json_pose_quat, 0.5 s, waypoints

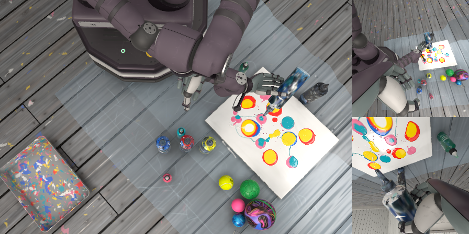R 388 599 307, 19 97 14, -54 23 -81, 52, tips 15 8 140, 21 74 141, 4 74 141, -13 71 136, -27 69 121. L 545 213 715, 55 -7 -83, 77 -34 54, 30, tips 15 -19 140, 21 -64 141, 4 -64 141, -12 -65 136, -28 -67 121. Camera 749 181 1505, -20 -1 -98, -4 100 0
{"right": {"position": [0.388, 0.599, 0.307], "rotation": [0.739, -0.602, 0.257, 0.158], "gripper": 0.052, "thumb": [0.015, 0.008, 0.140], "index": [0.021, 0.074, 0.141], "middle": [0.004, 0.074, 0.141], "ring": [-0.013, 0.071, 0.136], "little": [-0.027, 0.069, 0.121]}, "left": {"position": [0.545, 0.213, 0.715], "rotation": [0.191, 0.789, 0.542, 0.217], "gripper": 0.030, "thumb": [0.015, -0.019, 0.140], "index": [0.021, -0.064, 0.141], "middle": [0.004, -0.064, 0.141], "ring": [-0.012, -0.065, 0.136], "little": [-0.028, -0.067, 0.121]}}

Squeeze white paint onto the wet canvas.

{"right": {"position": [0.388, 0.599, 0.308], "gripper": 0.037, "thumb": [0.013, 0.038, 0.134], "index": [0.020, 0.055, 0.136], "middle": [0.004, 0.062, 0.137], "ring": [-0.012, 0.066, 0.135]}}
